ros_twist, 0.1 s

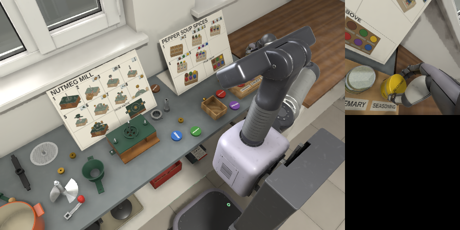R 477 -599 94, 0 0 -100, 87 -50 0, 44, tips 14 11 105, 21 67 105, 5 68 105, -8 36 47. Base. Camera -118 421 1019, 47 -38 -79, -63 -78 0

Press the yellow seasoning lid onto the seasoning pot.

twist: {linear: {x: -0.001, y: 0.001, z: -0.022}, angular: {x: 0.00, y: 0.00, z: 0.00}}
gripper: {position: 0.029}
thumb: {thumb_x: 0.000, thumb_y: 0.000, thumb_z: 0.000}
index: {index_x: 0.000, index_y: 0.000, index_z: 0.000}
middle: {middle_x: 0.000, middle_y: 0.000, middle_z: 0.000}
ring: {ring_x: 0.000, ring_y: 0.000, ring_z: 0.000}
cmd_vel: {linear: {x: 0.000, y: 0.000}, angular: {z: 0.00}}
